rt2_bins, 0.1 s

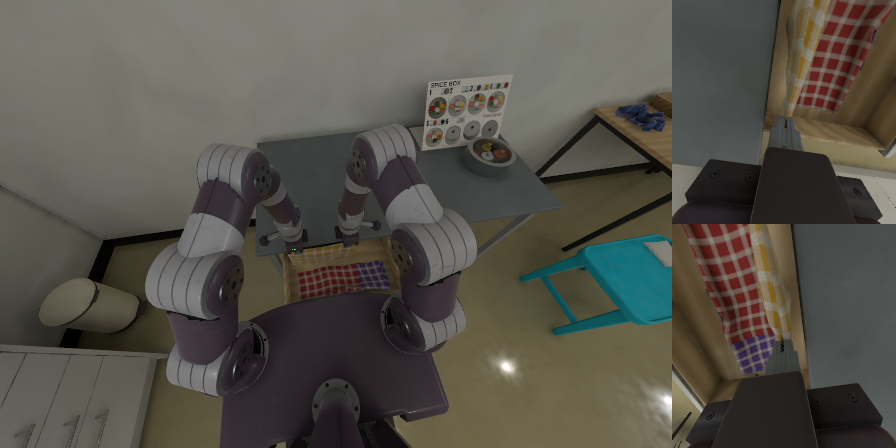R 374 -118 845, 1 1 -100, 100 1 1, 3. L 377 64 846, -1 0 -100, -100 -1 1, 2. Base. Head -10 58. Camera 10 -12 1585, 52 -9 -85, -17 -99 0

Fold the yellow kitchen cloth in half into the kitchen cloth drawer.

0 128 128 126 128 128 128 241 127 128 125 128 128 128 255 128 128 128 128 128
